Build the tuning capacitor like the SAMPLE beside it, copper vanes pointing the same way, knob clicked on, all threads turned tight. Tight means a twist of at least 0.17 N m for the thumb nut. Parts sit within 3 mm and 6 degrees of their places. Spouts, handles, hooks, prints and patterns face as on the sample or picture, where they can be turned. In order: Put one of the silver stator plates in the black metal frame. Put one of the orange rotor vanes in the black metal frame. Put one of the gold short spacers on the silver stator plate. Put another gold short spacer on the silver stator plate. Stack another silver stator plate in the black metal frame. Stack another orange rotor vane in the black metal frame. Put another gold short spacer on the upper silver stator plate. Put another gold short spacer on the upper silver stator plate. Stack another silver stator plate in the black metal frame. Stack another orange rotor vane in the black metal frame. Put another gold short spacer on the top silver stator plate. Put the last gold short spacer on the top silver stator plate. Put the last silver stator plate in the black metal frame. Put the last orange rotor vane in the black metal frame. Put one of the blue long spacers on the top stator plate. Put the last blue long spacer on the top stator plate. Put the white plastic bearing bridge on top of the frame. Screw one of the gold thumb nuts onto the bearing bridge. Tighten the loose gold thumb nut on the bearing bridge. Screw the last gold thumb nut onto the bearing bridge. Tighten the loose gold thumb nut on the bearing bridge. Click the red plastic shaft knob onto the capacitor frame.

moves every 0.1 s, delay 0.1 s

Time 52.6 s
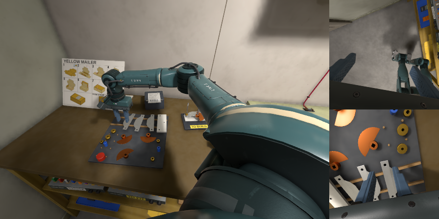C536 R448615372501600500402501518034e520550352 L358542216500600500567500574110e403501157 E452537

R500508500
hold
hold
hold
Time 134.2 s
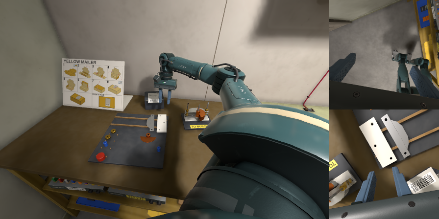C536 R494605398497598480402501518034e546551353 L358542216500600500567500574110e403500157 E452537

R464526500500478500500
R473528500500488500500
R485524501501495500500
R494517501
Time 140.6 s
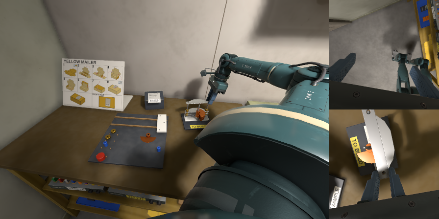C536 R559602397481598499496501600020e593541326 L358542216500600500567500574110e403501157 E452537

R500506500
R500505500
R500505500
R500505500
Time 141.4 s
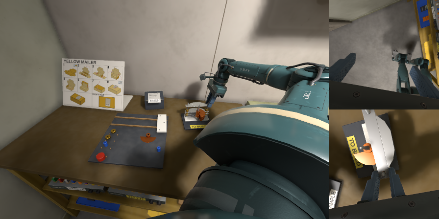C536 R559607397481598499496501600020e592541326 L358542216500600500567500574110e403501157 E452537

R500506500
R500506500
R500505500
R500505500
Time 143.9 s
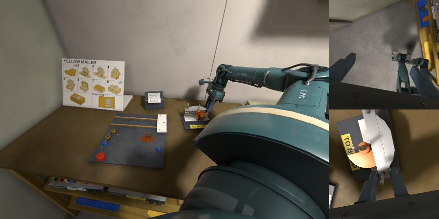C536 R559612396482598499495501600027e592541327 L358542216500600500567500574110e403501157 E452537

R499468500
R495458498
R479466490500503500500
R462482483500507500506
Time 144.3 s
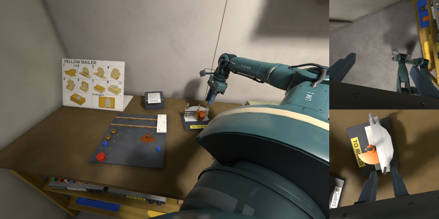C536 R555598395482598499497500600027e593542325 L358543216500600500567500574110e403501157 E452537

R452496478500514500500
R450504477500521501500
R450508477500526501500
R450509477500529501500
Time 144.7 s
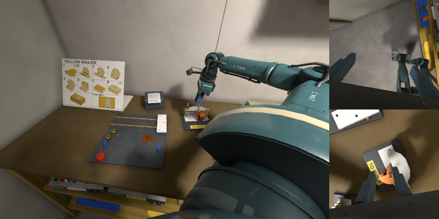C536 R535599386482598505524499597033e593541325 L358542216500600500567500574110e403501157 E452537

R450511477500530500500
R451511477500530500500
R451512477500530501500
R451512477500531501500
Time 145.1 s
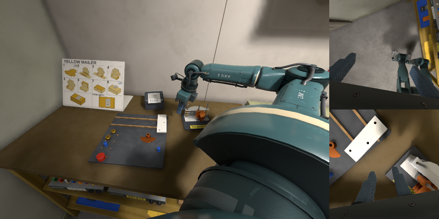C536 R513603376485598513562499578033e587543332 L358543216500600500567500574110e403501157 E452537

R452513478500531501500
R451513478500530501500
R452515478500527500500e456515528
R454518478500524500500
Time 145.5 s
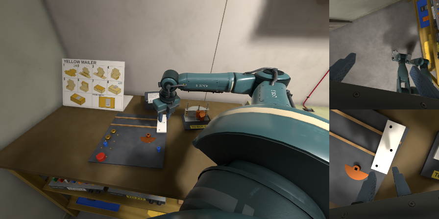C536 R493609367491598518589499546033e572550343 L358543216500600500567500574110e403501157 E452537

R461519482501517500500
R470520485500509500500
R481517491
R491513496
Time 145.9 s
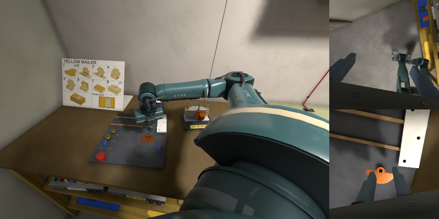C536 R479616360495598520595499532033e558555349 L358542216500600500567500574110e403501157 E452537

R498508499
hold
R500500500
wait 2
R500503500500501501500
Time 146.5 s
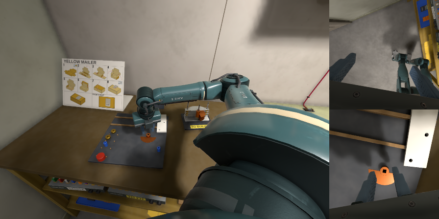C536 R479618360494598520595499532033e557555349 L358542216500600500567500574110e403501157 E452537

R499507500
R500509500
R500510500
R500510500
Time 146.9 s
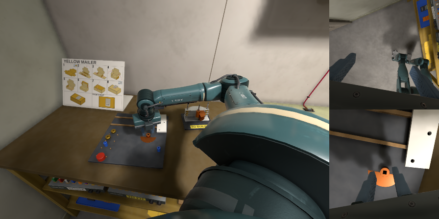C536 R479622360494598520595500531033e557557349 L358542216500600500567500574110e403501157 E452537

R499510499
R500508500
R501506500
hold
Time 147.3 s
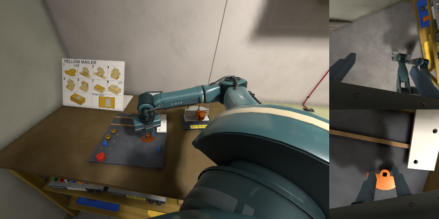C536 R479625360494598520595500531033e557558349 L358542216500600500567500574110e403501157 E452537

hold
R500500500500500500476
hold
hold
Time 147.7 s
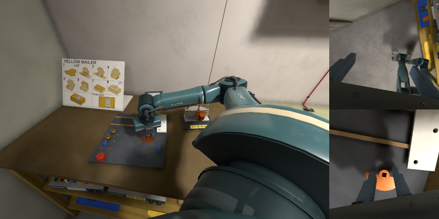C536 R479626360494598520595500531023e557558349 L358542216500600500567500574110e403501157 E452537

hold
hold
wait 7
R501492500
R502483501
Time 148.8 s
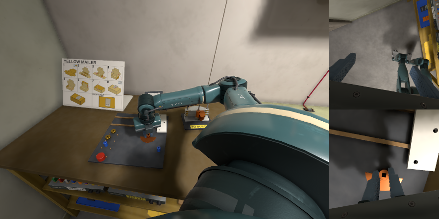C536 R479625360494598520595500531018e557557349 L358542216500600500567500574110e403501157 E452537

R507470503500498501500
R514461506500493500500
R524462511500484500500
R531469514500475500500
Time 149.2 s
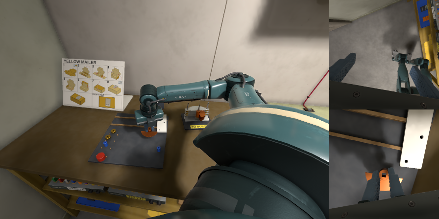C536 R483612362492598519593500538018e565552347 L358542216500600500567500574110e403501157 E452537

R534477516500471500500
R534482516500469500500
R534486516500468500500
R534488516500467500500
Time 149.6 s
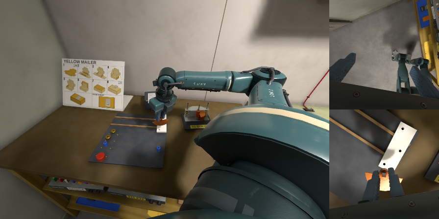C536 R497603368485598514569500572018e580546338 L358542216500600500567500574110e403501157 E452537

R535490516500467500500
R535491516500468500500
R536492516500468499500
R536493516501468499500
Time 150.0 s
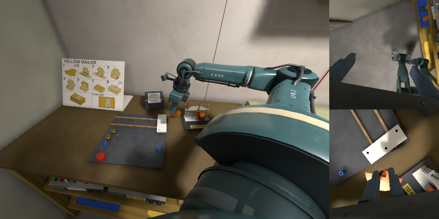C536 R512599375480598506530501595018e588543331 L358542216500600500567500574110e403501157 E452537

R535494517501467500500
R536494517500467500500
R539494518500468500500
R540496518500471500500
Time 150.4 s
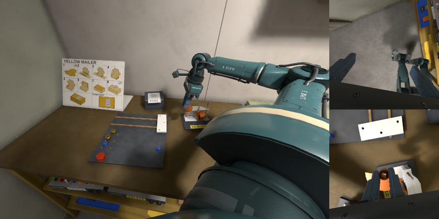C536 R528596382480598496483500599018e590542328 L358542216500600500567500574110e403501157 E452537

R538499517500479500500e501502500
R533502515500488499500e502505499
R523505511501495499500e501503499
R512507506e501501499
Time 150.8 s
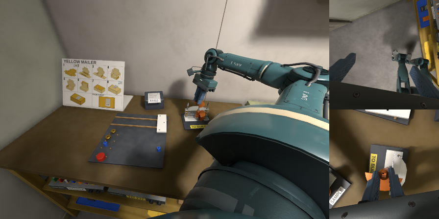C536 R543596389481598491459501591018e591543328 L358542216500600500567500574110e403500157 E452537

R505505502e500499500
hold
R500500500
hold
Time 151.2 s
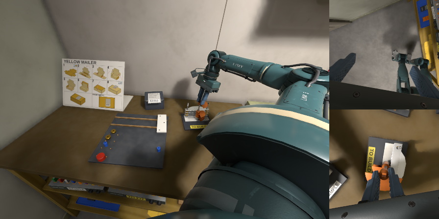C536 R545598390482598491458500591018e591543328 L358543216500600500567500574110e403501157 E452537

hold
R500503500
R500507501
R500510501500500501500
R500513500
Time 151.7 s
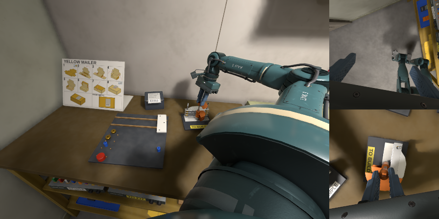C536 R545601390482598491458500591018e591543328 L358543216500600500567500574110e403501157 E452537

R500515499500499501500
R499516500
R500515500
R500513500
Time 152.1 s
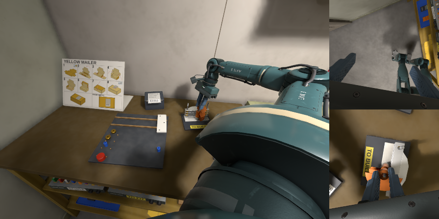C536 R545607390481598491457500590018e590543328 L358543216500600500567500574110e403501157 E452537

R500509500
R500506500
hold
hold
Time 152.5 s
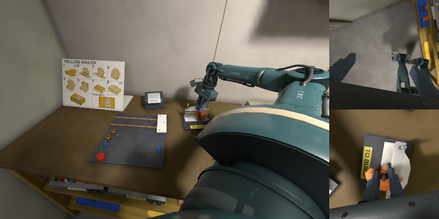C536 R545610390481598491457500590018e590543329 L358543216500600500567500574110e403501157 E452537

R500501500500500500510
R500499500500500500508
R500493500
R499484499
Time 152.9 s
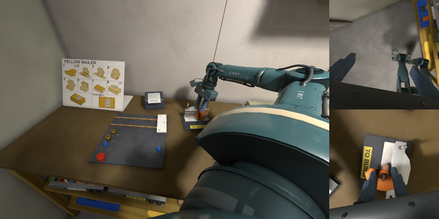C536 R545609390481598491457500590028e590543329 L358543216500600500567500574110e403501157 E452537

R496472496
R490465490
R479473479
R469488469500501500500
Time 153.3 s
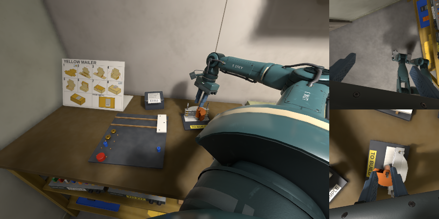C536 R540597386481598492458499591026e592542327 L358543216500600500567500574110e403501157 E452537

R463498464
R462503462499502500500
R462506462499502500503
R462507463e496503505
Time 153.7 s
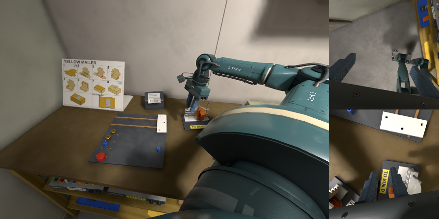C536 R524597370480598492460500592029e593541326 L358543216500600500567500574110e403501157 E452537

R462508463500501500500e494506508
R463510463500502500500
R463512464499502500500
R464515464499502500500
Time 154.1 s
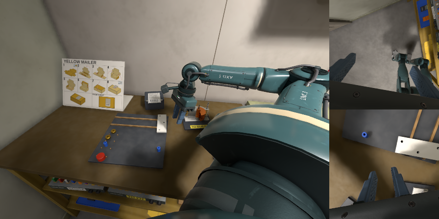C536 R508601355481598492462500592029e589543330 L358542216500600500567500574110e403501157 E452537

R465519465
R468523468500502500500
R474526475
R482526482
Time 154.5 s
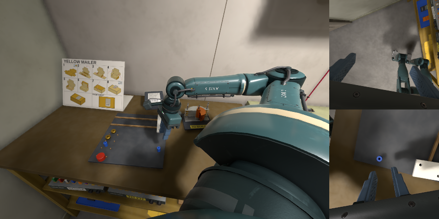C536 R495610341481598492464500593029e580547338 L358542216500600500567500574110e403501157 E452537

R491521490
R497515497
R499507500
hold
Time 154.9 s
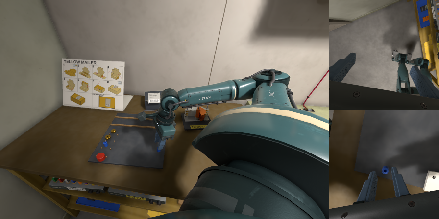C536 R492617339480598492464500593029e577549340 L358542216500600500567500574110e403501157 E452537

hold
hold
R500504500
R500508500
R500511501
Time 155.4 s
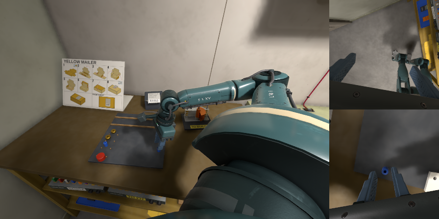C536 R492619339480598492464500593029e577549340 L358542216500600500567500574110e403501157 E452537

R500512501
R500512500
R500511500
R500509500
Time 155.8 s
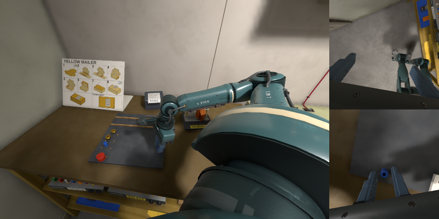C536 R492624339480598492464500593029e576550341 L358542216500600500567500574110e403501157 E452537

R500506500
hold
hold
R500500500500500500478
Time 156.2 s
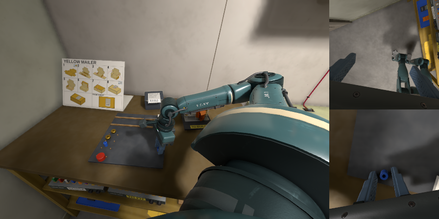C536 R492625339480598492464500593029e576551341 L358542216500600500567500574110e403501157 E452537

hold
hold
hold
hold
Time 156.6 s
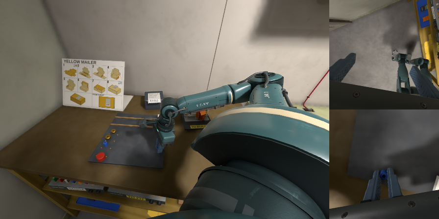C536 R492625339480598492464500593014e576551341 L358542216500600500567500574110e403501157 E452537

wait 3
R500493500
R501484502
R507473510
R513467519
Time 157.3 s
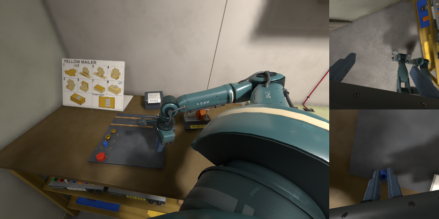C536 R493621339480598492464500593014e578549339 L358542216500600500567500574110e403501157 E452537

R519468529
R524473536499501500500
R526478540500502500500
R527481541
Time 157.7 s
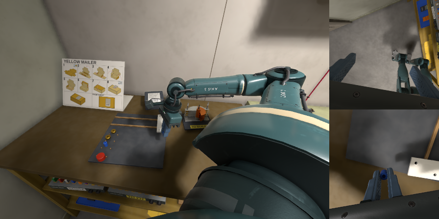C536 R501608353480598492465501594014e585544334 L358542216500600500567500574110e403501157 E452537

R528483541500501500500
R528484542500502500500
R528486542
R528487543
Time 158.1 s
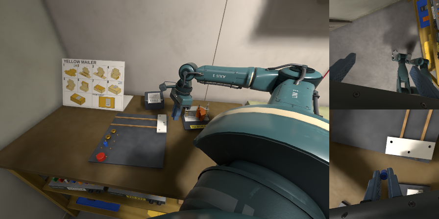C536 R513601370480598493467500594014e587543332 L358542216500600500567500574110e403501157 E452537

R529488543500501499500
R528490542500502499500
R524494537
R520498530
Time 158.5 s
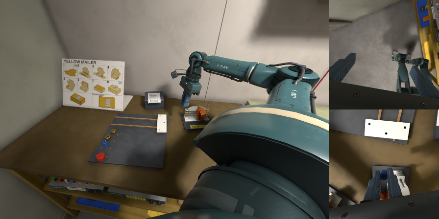C536 R525596388480598493469501595014e584544334 L358542216500600500567500574110e403501157 E452537

R513503520
R508506511501500500500
R503505504
hold
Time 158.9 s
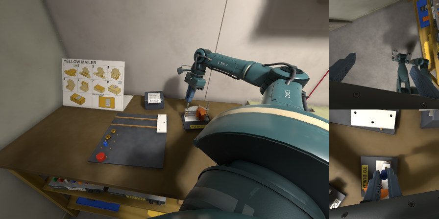C536 R530598395481598493469500595014e583545336 L358542216500600500567500574110e403501157 E452537

hold
hold
R500501500
R500502500
R500503500
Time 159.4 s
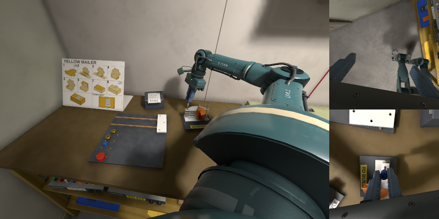C536 R531598395481598493469500595014e583545336 L358542216500600500567500574110e403501157 E452537

R500504500
R500505500
R500506500
R500506500
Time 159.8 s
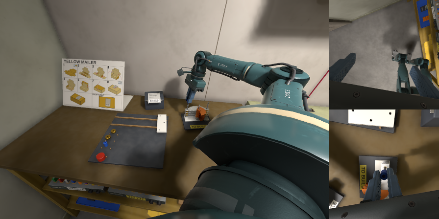C536 R531600395481598493469500595014e583545336 L358542216500600500567500574110e403501157 E452537

R500506500
R500506500
R500506500
R500505500
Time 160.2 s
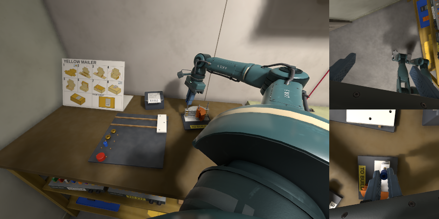C536 R531602395481598493469500595014e583545336 L358542216500600500567500574110e403501157 E452537

R500505500
R500506500
R500506500
R500506500
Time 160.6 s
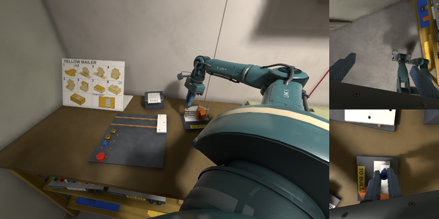C536 R531605395481598493469500595014e583545336 L358542216500600500567500574110e403501157 E452537

R500506500
R500506500
R500505500
R500505500
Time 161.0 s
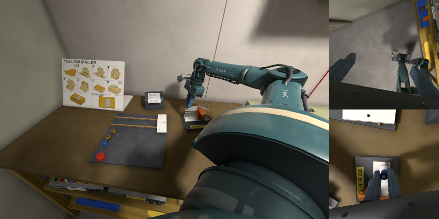C536 R531607395481598493469500595014e583545336 L358542216500600500567500574110e403501157 E452537

R500505500
R500506500
R500506500
R500505500
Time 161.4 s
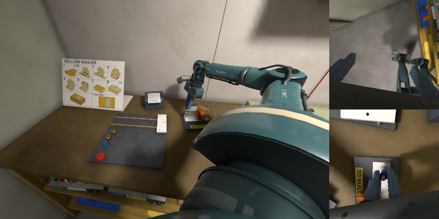C536 R531610395481598493469500595014e583546336 L358542216500600500567500574110e403501157 E452537

hold
hold
hold
R500500500500500500510
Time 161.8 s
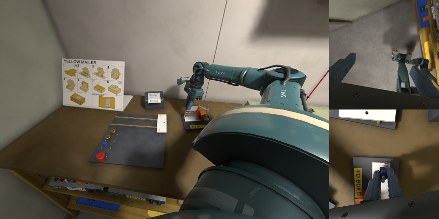C536 R531611395481598493469500595014e583546336 L358542216500600500567500574110e403501157 E452537

R500499500500500500507
R500492500
R499483500
R496471498
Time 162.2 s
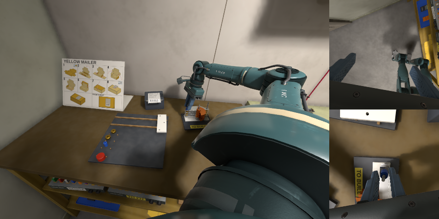C536 R531607395481598493469500595021e583545336 L358542216500600500567500574110e403501157 E452537

R490463495500500500507
R475471488
R460486481499501501500
R453498477499502501500
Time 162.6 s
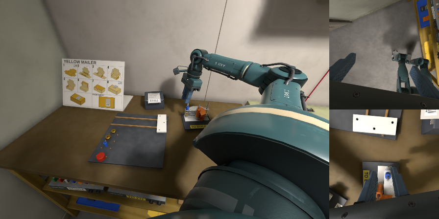C536 R521596391480598493470500595028e581545337 L358542216500600500567500574110e403501157 E452537

R452502476499503502500
R452506475499503503500
R452507476499503503500
R452508476499503503500
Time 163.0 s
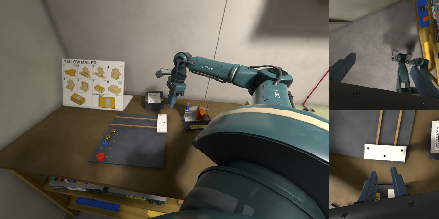C536 R500598380476597493474500597028e575548341 L358542216500600500567500574110e403501157 E452537

R452508476499504503500
R452508476500504503500e477507512
R452508477500504503500e474508512
R453508477499504504500e473509511
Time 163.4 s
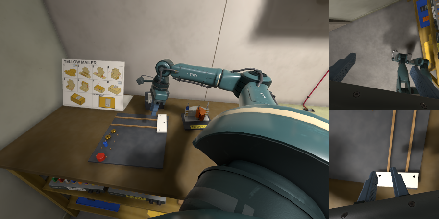C536 R480601370472596494479500598028e566552346 L358542216500600500567500574110e403501157 E452537

R453509476499503504500e472510510
R453508476500503503500
R452508476500504503500
R452509477499504503500
